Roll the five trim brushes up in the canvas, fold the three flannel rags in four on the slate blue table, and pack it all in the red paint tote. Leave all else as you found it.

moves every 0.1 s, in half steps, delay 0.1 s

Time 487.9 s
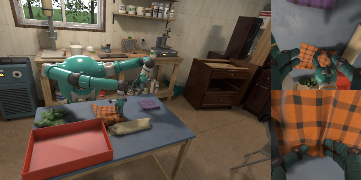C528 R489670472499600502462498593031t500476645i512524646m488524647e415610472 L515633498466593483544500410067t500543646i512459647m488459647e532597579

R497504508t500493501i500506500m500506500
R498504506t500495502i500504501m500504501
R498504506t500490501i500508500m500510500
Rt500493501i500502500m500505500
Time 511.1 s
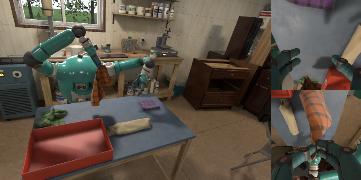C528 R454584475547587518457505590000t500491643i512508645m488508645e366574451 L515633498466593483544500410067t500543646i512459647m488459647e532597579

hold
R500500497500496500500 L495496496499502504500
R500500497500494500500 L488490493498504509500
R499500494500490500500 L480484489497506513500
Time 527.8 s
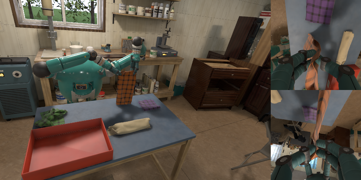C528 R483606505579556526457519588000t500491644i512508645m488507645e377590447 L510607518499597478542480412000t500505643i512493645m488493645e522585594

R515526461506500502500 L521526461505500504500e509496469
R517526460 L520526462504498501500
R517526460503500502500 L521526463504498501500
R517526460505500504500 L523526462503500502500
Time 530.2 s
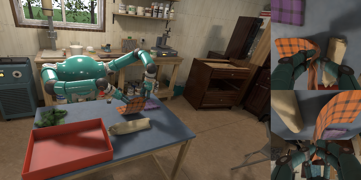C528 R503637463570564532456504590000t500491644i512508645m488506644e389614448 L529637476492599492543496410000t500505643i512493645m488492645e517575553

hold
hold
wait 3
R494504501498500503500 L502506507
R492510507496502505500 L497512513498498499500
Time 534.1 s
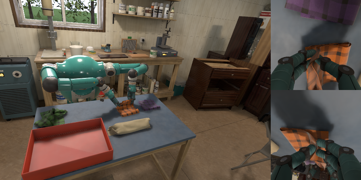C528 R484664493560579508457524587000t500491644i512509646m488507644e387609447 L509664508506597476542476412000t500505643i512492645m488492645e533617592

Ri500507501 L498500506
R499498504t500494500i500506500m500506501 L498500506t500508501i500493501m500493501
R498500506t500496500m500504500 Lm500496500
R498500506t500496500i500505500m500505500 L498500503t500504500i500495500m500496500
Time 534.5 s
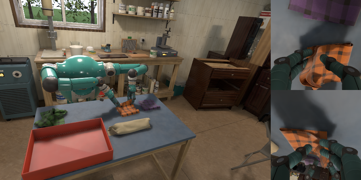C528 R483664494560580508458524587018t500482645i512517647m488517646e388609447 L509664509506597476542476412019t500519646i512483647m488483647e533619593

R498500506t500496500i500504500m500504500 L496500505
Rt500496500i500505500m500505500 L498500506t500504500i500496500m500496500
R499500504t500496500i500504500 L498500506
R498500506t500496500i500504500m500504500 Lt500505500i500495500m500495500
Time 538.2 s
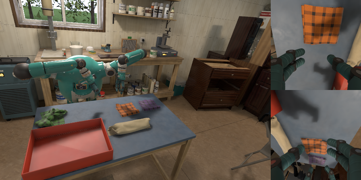C528 R446635480547588504457519588047t500467646i512532647m488532647e356590442 L482636499498598481543484411048t500533646i512469647m488468647e523580577

R420486465498502516500t500499500i500501500m500501500e432488505 L427490460504500508500t500501500
R418490465499502514500m500501500e430492508 L425492459502500507500
R418490465500502516500e431494509 L425494459502502507500e457468438
R419496464499502517500e436500510 L427498460502502507500e468486434
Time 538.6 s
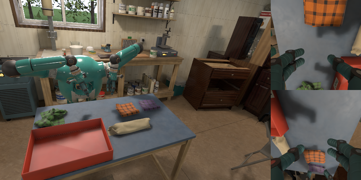C528 R428632473536593502457515589049t500466645i512532647m488532646e341588443 L466635491494599484543488411049t500534646i512467647m488468647e512567564

R423498465498502516500e440500514 L431502461502500507500e484508426
R439500474497502513500 L448504469503500505500e505532433
R458502482500500510500 L466504478502500504500e522552441
R468504485499500507500 L480502484e533572445
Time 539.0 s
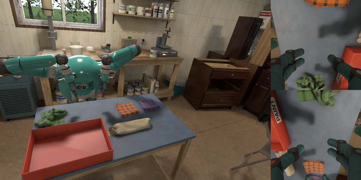C528 R413632466527596500456512589049t500466645i512532647m488533646e328588445 L453635483490599487543493410049t500534646i512467647m488468647e508568549

R470502486499502507500 L490500490499498502500e528562461
R469502488499500507500 Le515532484
R481500492 L500498500499498502500
L500500500
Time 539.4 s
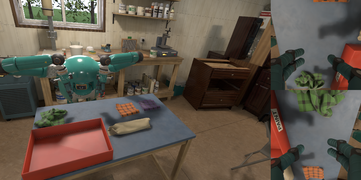C528 R406633463522597500456510589049t500466645i512532647m488533646e322589447 L450635482489598486544493410049t500534646i512467647m488468647e513579540

hold
hold
hold
hold
R485502493500502503500
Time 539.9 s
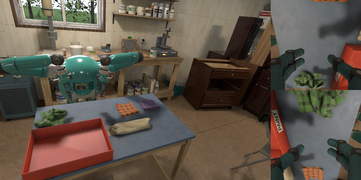C528 R406633463522598500456510589049t500466645i512532647m488533646e322589447 L450635482488598486544493410049t500534646i512467647m488468647e514579540

R467506487499502507500
R448508479498502509500
R434510474499502512500
R428510471499502514500
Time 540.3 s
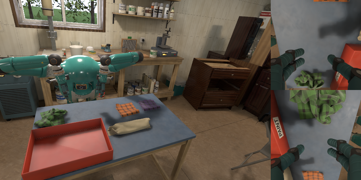C528 R398634459517599499457509590049t500466645i512532647m488533646e314591450 L451635482488598486544493410049t500534646i512467647m488468647e513579540

R428510471499500514500
R428510471499500514500e455502528
R430510473499502514500
R443508478499502512500
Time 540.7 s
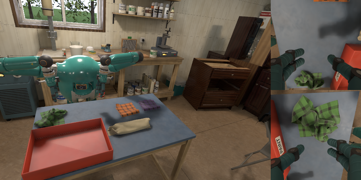C528 R384636454508600498457505590049t500466645i512532647m488533646e306592454 L450635482488598486544493410049t500534646i512467647m488468647e514579540

R460508483498502509500
R479504491
hold
R500500500
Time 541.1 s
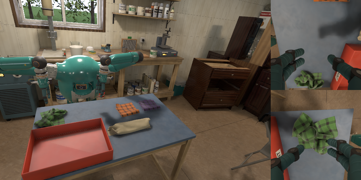C528 R375637450502600497457503590049t500466645i512532647m488533646e301593457 L450635482488598486544493410049t500534646i512467647m488468647e514579540

hold
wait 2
L506498499
L510496500500498497500
L516494500498496496500
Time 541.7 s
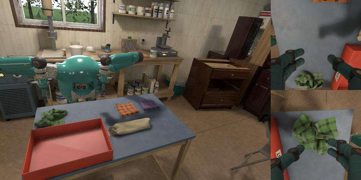C528 R375637450502600497457504590049t500466645i512532647m488533646e301593457 L451635482489598486544493411049t500534646i512467647m488468647e514579541

L518492499497496495500e500488516
L524490499497494495500e499484520
L528486500497492495500e501484524
L536484500497490495500e505488527
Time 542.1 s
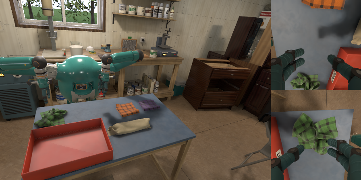C528 R375637450502600497457504590049t500466645i512532647m488533646e301593457 L457633481494598483548488413049t500534646i512467647m488468647e514576545

L540480501495490493500e505488529
L544478502495490493500e504486534
L548478504494488495500e504486537
L549476506494486495500e506488541
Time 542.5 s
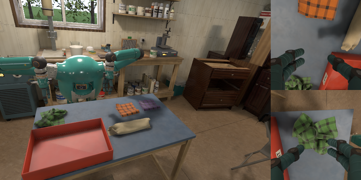C528 R375637450502600497457504590049t500466645i512532647m488533646e301593457 L465629481499598480553483417049t500534646i512467647m488468647e515574550

L552474508494486495500e505490542
L555472511494484495500e506494543
L556472513492484497500e508496547
L557472515491484498500e510500549
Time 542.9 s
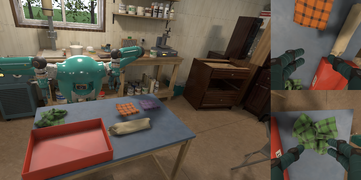C528 R375637450502600497457504590049t500466645i512532647m488533646e301593457 L477623483504597475562477425049t500534646i512467647m488468647e516572559

L558474517493484499500e510504549
L558476520492484501500e510508549
L555478523493484502500e513514548
L553480524493486505500e514518544
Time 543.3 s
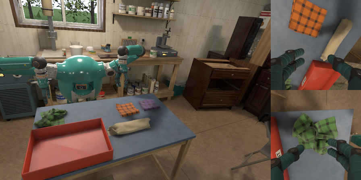C528 R375637450502600497457504590049t500466645i512532647m488533646e301593457 L489617487507595469571473434049t500534646i512467647m488468647e518573570

L549486521494486508500e516524541
L547490522494488508500e517528539
L542494521493490509500e518532535
L535498517493492512500e519536528
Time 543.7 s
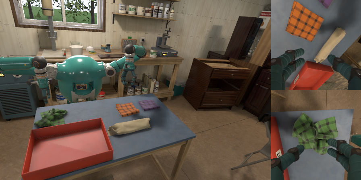C528 R375637450502600497457504590049t500466645i512532647m488533646e301593457 L501614492504593464579475444049t500534646i512467647m488468647e523581582

L529502515496492512500e519538521
L524506511497496513500e520540513
L518510506496498515500e519540508
L510512500496502515500e520542501
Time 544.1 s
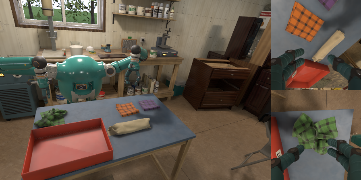C528 R375637450502600497457504590049t500466645i512532647m488533646e301593457 L506614495497592461583481447049t500534646i512467647m488468647e526587584

L502514497499504514500
L496516492500506513500e517536485
L489514489500508513500e517536478
L481512485499512512500
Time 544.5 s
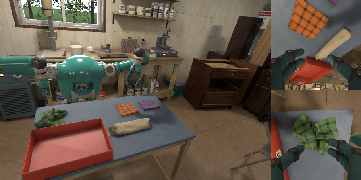C528 R375637450502600497457504590049t500466645i512532647m488533646e301593457 L506617494486590460583489445049t500534646i512467647m488468647e530596583

L478514483501512511500
L472512480504514508500e512524459
L467508477502516507500e509518456
L462506477502518504500e508516455
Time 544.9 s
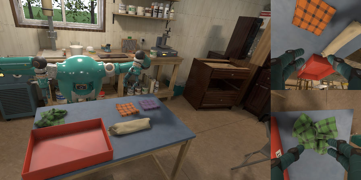C528 R375637450502600497457504590049t500466645i512532647m488533646e301593457 L501620490475589463577495437049t500534646i512467647m488468647e534603576

L461506479503518502500e504510452
L458504479503518500500e500498454
L458500479503518500500e499496453
L458498482504516498500e498494455
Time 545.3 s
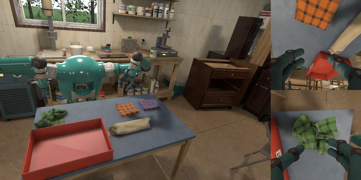C528 R375637450502600497457504590049t500466645i512532647m488533646e301593457 L492621486469590468568498427049t500534646i512467647m488468647e535605565

L460500486504516495500e495492455
L460498486504516495500e492486455
L462496487502516494500e491484460
L465496490503514492500e489478463
